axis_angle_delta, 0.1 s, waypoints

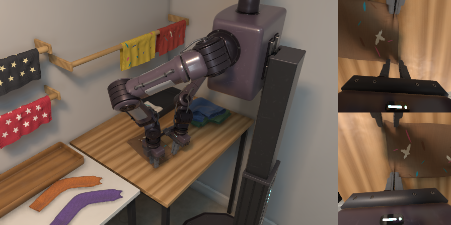R 306 10 819, 15 10 -98, 96 -26 12, 2. L 338 138 822, 2 -9 -100, -94 33 -5, 24. Base. Camera -278 1060 1822, 43 -72 -54, -85 -52 3

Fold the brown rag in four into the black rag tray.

right position: 0.0 0.0 -0.1; rotation: 0.08 -0.33 0.94 0.9; gripper: 0.0
left position: 0.0 -0.1 -0.1; rotation: 0.54 0.73 0.43 0.4
base: 0.0 0.0 0.0
